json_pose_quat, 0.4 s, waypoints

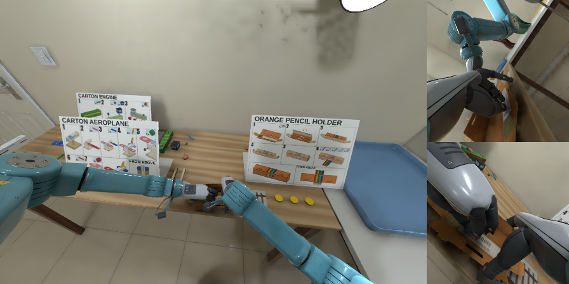R 453 -32 18, 0 0 -100, 100 5 0, 96, tips 15 -9 124, 21 105 124, 4 105 125. L 440 28 21, 24 -48 -84, 7 88 -48, 2, tips 15 -38 125, 21 -55 125, 4 -56 125. Base. Head 3 41. Camera 160 4 569, 75 4 -66, 5 -100 0
{"right": {"position": [0.453, -0.032, 0.018], "rotation": [0.001, 0.688, 0.726, 0.002], "gripper": 0.096, "thumb": [0.015, -0.009, 0.124], "index": [0.021, 0.105, 0.124], "middle": [0.004, 0.105, 0.125]}, "left": {"position": [0.440, 0.028, 0.021], "rotation": [0.128, 0.001, 0.960, -0.250], "gripper": 0.002, "thumb": [0.015, -0.038, 0.125], "index": [0.021, -0.055, 0.125], "middle": [0.004, -0.056, 0.125]}, "base": [0.000, 0.000, 0.000], "head": [0.050, 0.720]}

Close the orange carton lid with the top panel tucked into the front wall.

{"right": {"position": [0.453, -0.030, 0.018], "rotation": [0.001, 0.685, 0.729, 0.002], "gripper": 0.088, "thumb": [0.015, -0.002, 0.124], "index": [0.021, 0.094, 0.125], "middle": [0.004, 0.098, 0.125]}, "left": {"position": [0.439, 0.029, 0.019], "rotation": [0.129, -0.003, 0.960, -0.249], "gripper": 0.003, "index": [0.021, -0.056, 0.126], "middle": [0.004, -0.055, 0.126]}}
